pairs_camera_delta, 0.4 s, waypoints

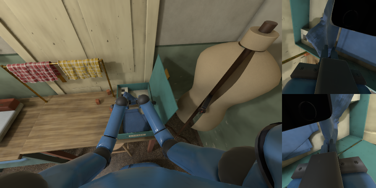R -1 73 929, -8 15 99, -7 -99 15, 8. L -119 82 922, 2 14 99, 12 98 -14, 11. Base. Head -6 53. Camera 929, 0 -61 -79

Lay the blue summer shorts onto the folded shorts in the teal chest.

R: position x=+10 y=+135 z=-25 rotation rx=-9.2 ry=+0.9 rz=-1.3 grip=-4 | L: position x=+9 y=+135 z=-24 rotation rx=-8.8 ry=+1.1 rz=-0.3 grip=-6 | base forward=+0 left=+0 turn_left=+0.0
